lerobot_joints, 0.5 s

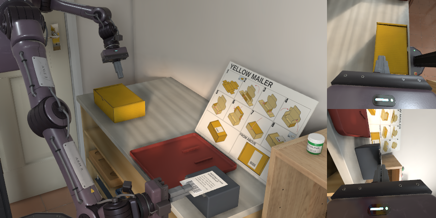R joints -7 48 -28 20 69 54 21, 362 -683 75, 100 0 1, -1 0 100, 0. L joints 74 48 -88 95 -56 13 47, 497 85 130, 0 -58 -82, -100 0 0, 0. Torso joints 813. Base. Camera -124 -1415 748, 44 79 -44, 87 -49 0
{"right_j1.pos": -6.5, "right_j2.pos": 48.4, "right_j3.pos": -27.8, "right_j4.pos": 19.9, "right_j5.pos": 69.5, "right_j6.pos": 54.1, "right_j7.pos": 20.7, "right_grip.pos": 0, "left_j1.pos": 74.3, "left_j2.pos": 47.6, "left_j3.pos": -88.1, "left_j4.pos": 94.8, "left_j5.pos": -55.8, "left_j6.pos": 13.2, "left_j7.pos": 46.5, "left_grip.pos": 0, "t1.pos": 813.2, "forward.pos": 0.0, "left.pos": 0.0, "turn_left.pos": 0.0}

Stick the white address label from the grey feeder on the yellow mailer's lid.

{"right_j1.pos": -26.6, "right_j2.pos": 70.0, "right_j3.pos": -43.1, "right_j4.pos": 52.5, "right_j5.pos": 78.2, "right_j6.pos": 19.8, "right_j7.pos": 19.1, "right_grip.pos": 3, "left_j1.pos": 74.2, "left_j2.pos": 47.7, "left_j3.pos": -88.1, "left_j4.pos": 94.8, "left_j5.pos": -55.7, "left_j6.pos": 13.3, "left_j7.pos": 46.4, "left_grip.pos": 4, "t1.pos": 813.2, "forward.pos": 0.0, "left.pos": 0.0, "turn_left.pos": 0.0}
